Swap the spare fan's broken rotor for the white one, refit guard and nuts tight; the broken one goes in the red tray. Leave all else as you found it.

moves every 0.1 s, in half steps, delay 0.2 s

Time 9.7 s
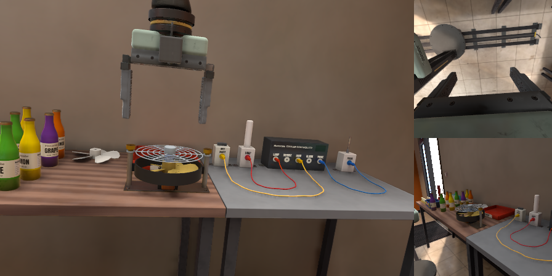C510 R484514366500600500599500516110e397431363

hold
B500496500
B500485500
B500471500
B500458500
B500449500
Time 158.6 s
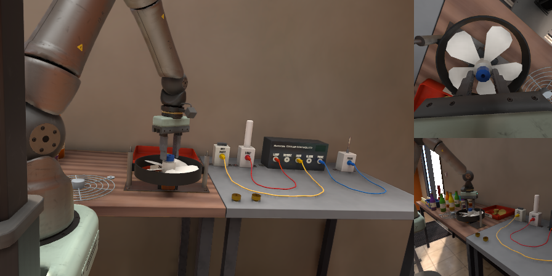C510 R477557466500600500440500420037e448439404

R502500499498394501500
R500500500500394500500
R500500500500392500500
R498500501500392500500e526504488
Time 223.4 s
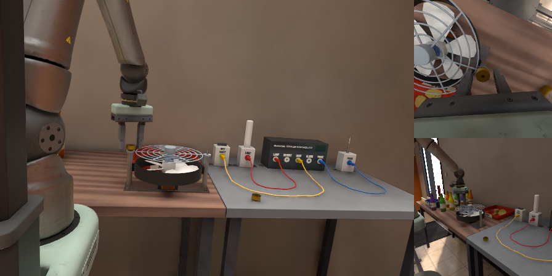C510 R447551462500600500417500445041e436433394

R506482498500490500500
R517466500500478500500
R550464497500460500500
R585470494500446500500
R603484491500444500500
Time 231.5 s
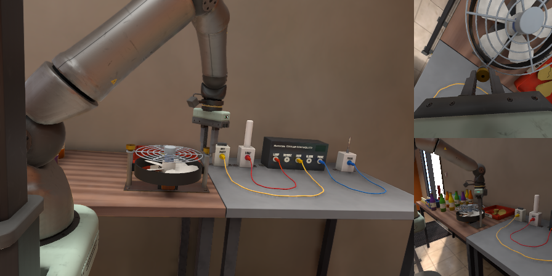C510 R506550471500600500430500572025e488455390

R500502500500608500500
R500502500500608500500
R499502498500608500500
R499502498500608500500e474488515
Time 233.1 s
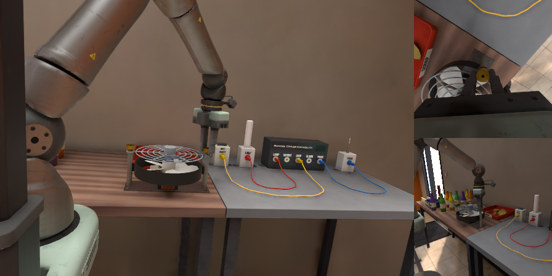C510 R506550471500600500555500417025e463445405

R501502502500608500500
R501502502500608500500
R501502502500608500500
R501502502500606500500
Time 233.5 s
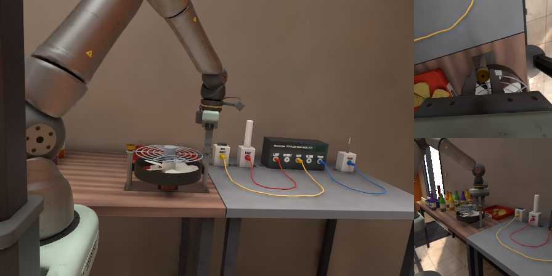C510 R506550471500600500475500403025e459445409

R501502502500606500500
R501502502500608500500
R501502502500608500500e485502514
R500502500500606500500
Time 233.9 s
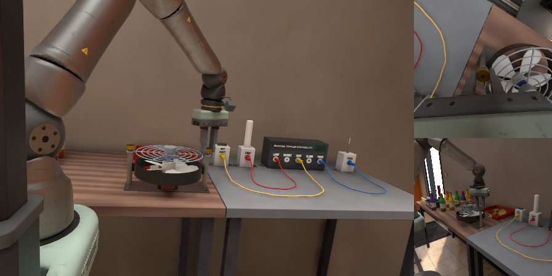C510 R506550471500600500412500453025e454445413

R500502500500604500500
R500502500500592500500
R500502500500570500510
R500502500500524500500
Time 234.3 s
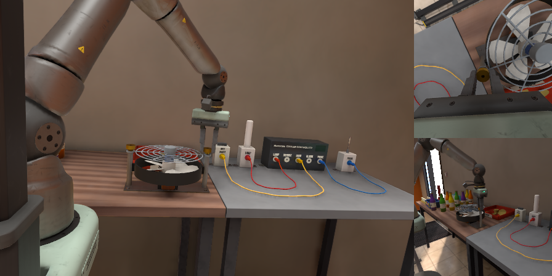C510 R506550471500600500402500521025e451446415

R502502499500478500500
R502500499500436500500
R500500500500408500500
R500500500500398500500
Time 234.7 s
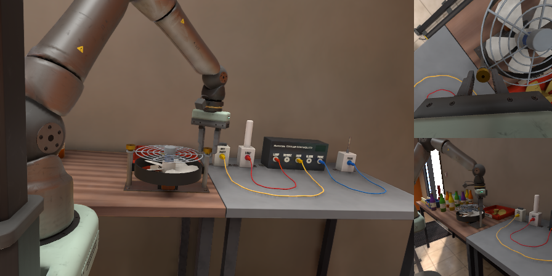C510 R506551471500600500402500518035e451446416

R500500500500396500500e524496479
R500498500500394500500
R500498500500394500500
R500500500500396500500
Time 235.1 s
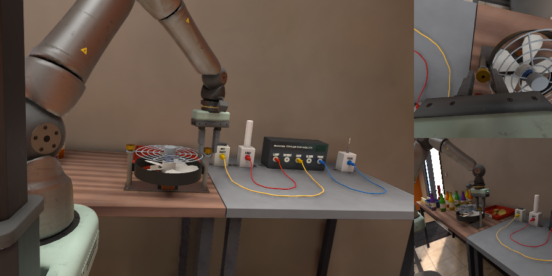C510 R506551471500600500419500442035e456445412

R500500500500396500500
R500500500500396500500
R500500500498396501500
R500500500498394501500e527502482
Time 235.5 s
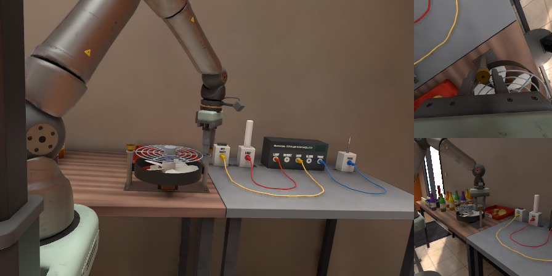C510 R506551471501600500487500401035e460445408

R500500500500394500500
R500500500500396500500
R498500501500396500500
R500500500500396500500
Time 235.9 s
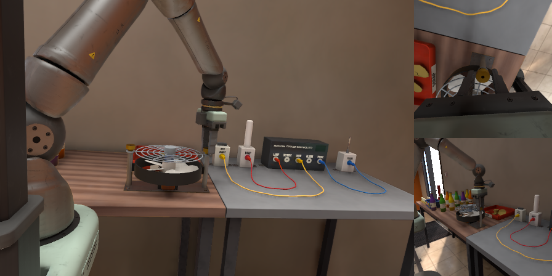C510 R506550471500600500555500416035e464445406

R500500497500396500500
R500500500498396501500
R500500500498394501500e528508481
R500500500500394500500
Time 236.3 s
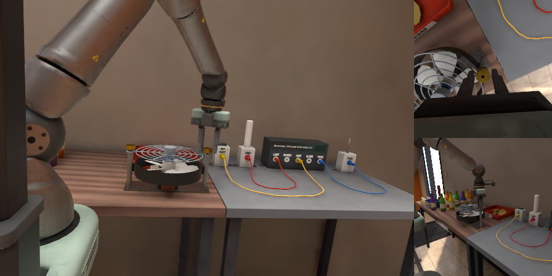C510 R506550471500600500600500492035e469446402

R500500500500396500500
R498500501500396500500
R500500500500396500500
R502500499500394500500
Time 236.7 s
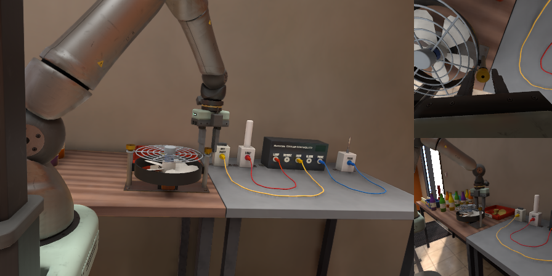C510 R506550471500600500574500567035e475448398

R500500500500394500500e533512480
R500500500500396500500
R500500500500396500500
R498500501500394500500
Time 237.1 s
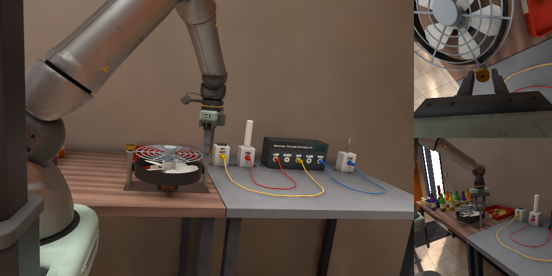C510 R506550471500600500502500600035e481450394

R500500500500398500500
R502500499500412500500
R500500500500430500500e525518486
R500500500500460500500
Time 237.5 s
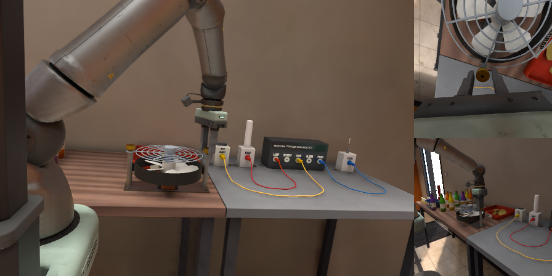C510 R506550471500600500433500574035e487454391

hold
hold
hold
R498500501500516500465
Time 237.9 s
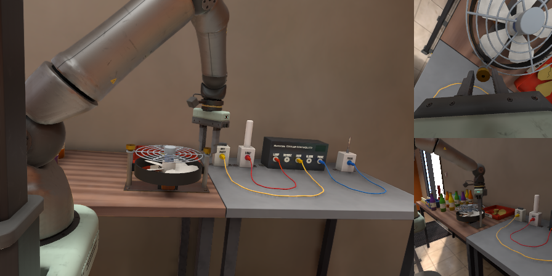C510 R506550471500600500420500561035e489455389

R498500501498538501500
R500500500498568501500
R500500500500594500500
R500500500500606500500
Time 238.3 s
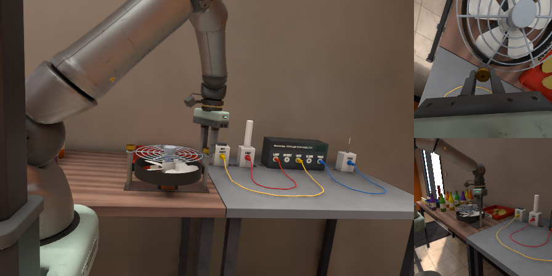C510 R506550471500600500442500581027e486454391

R498500501500608500500
R498500501500608500500
R498500501500606500500e476488515
R498500501500606500500
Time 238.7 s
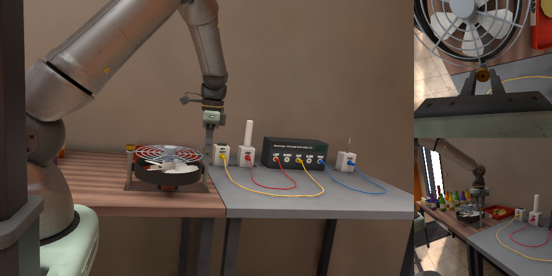C510 R506550471500600500521500598027e479450395

R498500501500608500500
R498500501499608498500
R498500501500608500500
R498500501500608500500
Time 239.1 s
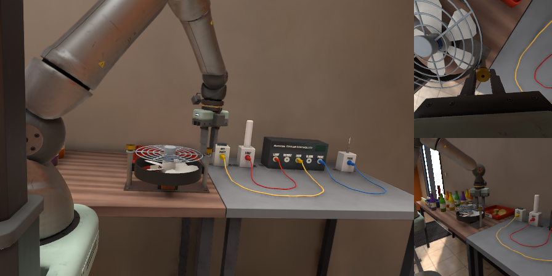C510 R506550471500600500586500551027e473447399

R498500501500606500500e481496514
R498500501500606500500
R498500501500608500500
R500500503500608500500
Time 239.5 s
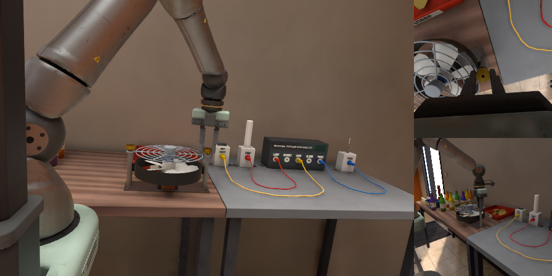C510 R506550471500600500596500470027e468446402

R501500502500608500500
R501500502500608500500
R500500500500606500500e484500512
R500500500500606500500
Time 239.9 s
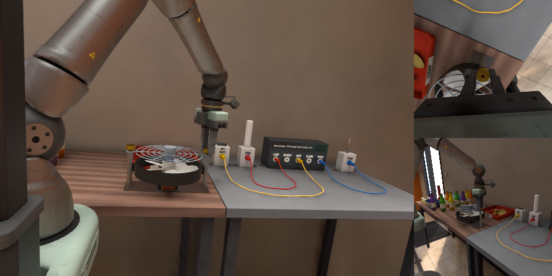C510 R506550471500600500542500409027e463445406

R500500500500608500500
R500500500500608500500
R500500500500608500500
R500500500500608500500
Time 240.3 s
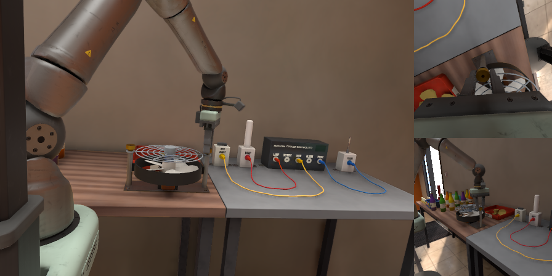C510 R506550471500600500461500408027e458445409

R500500500500606500500
R500500500500606500500e485502514
R500500500500608500500
R500500500500608500500
